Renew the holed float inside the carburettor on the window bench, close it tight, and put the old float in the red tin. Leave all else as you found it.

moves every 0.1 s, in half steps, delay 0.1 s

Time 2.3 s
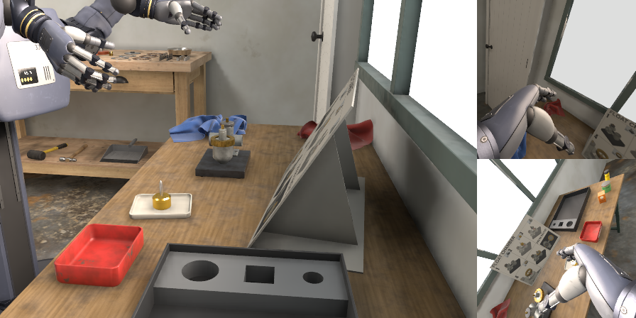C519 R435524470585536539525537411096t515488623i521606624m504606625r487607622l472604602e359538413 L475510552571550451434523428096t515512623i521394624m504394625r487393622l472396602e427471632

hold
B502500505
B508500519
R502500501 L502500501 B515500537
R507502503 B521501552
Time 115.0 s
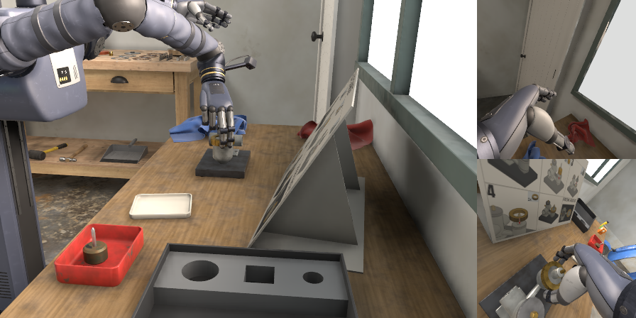C519 R490574504500600500530500405065t514506624i524586625m506586626r489542558l478542553e442498466 L485510587583550474458523412096t515512623i521394624m504394625r487393622l472396602e415470650

R499500499500392500500r501497504
R499500501501392501500r501498503l500500502e458492414
R500500500501392501500
R499500499500396500500r500501503l501499503e455508420
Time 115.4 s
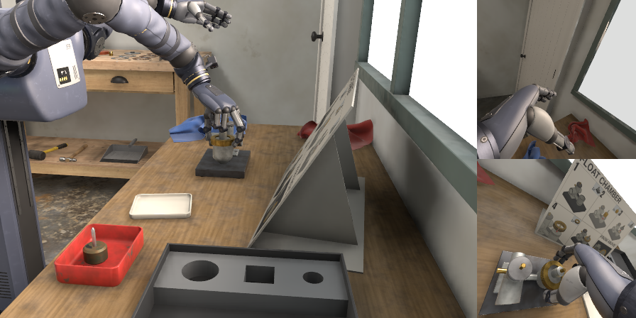C519 R490575504500600499590500457065t515506624i524586625m506587626r490539563l478540556e434494449 L485510587583550474458523412096t515512623i521394624m504394625r487393622l472396602e415471650

R500500497501406499500
R501500499503414500500e467502454
R501500499501424501500
R501498499501434501500
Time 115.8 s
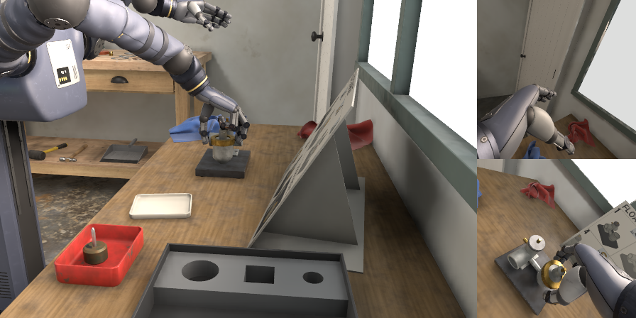C519 R490575504500600499596500528065t515506624i524586625m506587626r490540566l479539559e425495435 L485510587583550474458523412096t515512623i521394624m504394625r487393622l472396602e415470650

R503500500501440501500
R504500499501440499500e497562470
R503500500501438499500e502592469
R500500497501436501500e505600479
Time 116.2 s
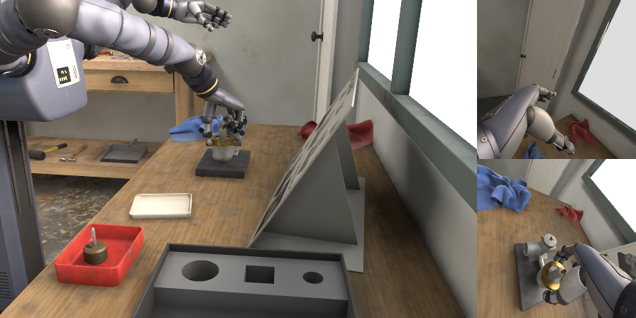C519 R490574505500600499568500573065t515506624i524586625m506587626r490540566l479539559e424507428 L485510587583550474458523412096t515512623i521394624m504394625r487393622l472396602e415471650

R500500497500452500500
R500500500501478499500e504532499
hold
hold
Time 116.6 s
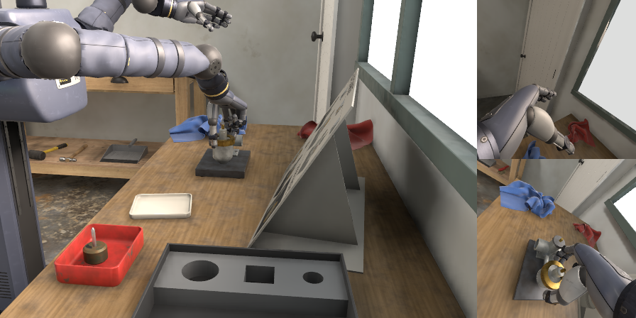C519 R490574504500600500545500589065t515506624i524586625m506587626r490540566l479539559e424516427 L485510587583550474458523412096t515512623i521394624m504394625r487393622l472396602e415471650

hold
hold
Rt500505500i500495500m500495500
hold
Ri500495500m500495500
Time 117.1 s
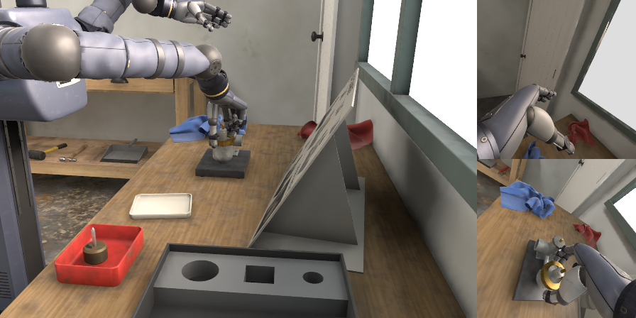C519 R490574504500600500545500589063t515507624i524585625m506586626r490540566l479539559e424517427 L485510587583550474458523412096t515512623i521394624m504394625r487393622l472396602e415470650

Rt500504500i500497500m500496500
Rt500508500i499496500m500496499r500500499
Rt501519498i499490499m500491498r500500497l500500498
R499500499500508500500t502528495i499486499m500487497l501500497
R501500499500534500500t502525495i499488498m500489497r500500497
